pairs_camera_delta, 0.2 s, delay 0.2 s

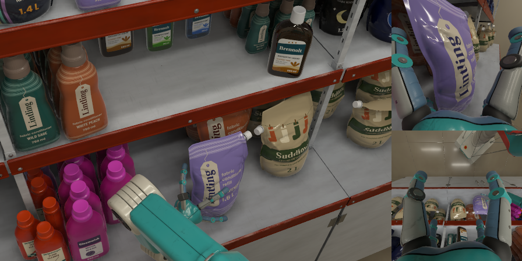R 493 -6 840, -5 66 75, -93 -31 21, 126, tips 0 -73 123, 72 0 123, 0 72 123, -72 0 123. L 33 165 1353, 60 -59 55, 55 -19 -81, 126, tips 0 96 107, 95 0 109, 0 -93 111, -95 0 109. Camera 1942, 5 -66 -75

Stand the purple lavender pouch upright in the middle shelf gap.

R: position x=+0 y=+0 z=-1 | L: position x=+16 y=-16 z=+17 rotation rx=-0.1 ry=-0.2 rz=+0.0 thumb thumb_x=+0 thumb_y=-13 thumb_z=+10 index index_x=-14 index_y=+0 index_z=+10 middle middle_x=+0 middle_y=+0 middle_z=-1 ring ring_x=+14 ring_y=+0 ring_z=+10
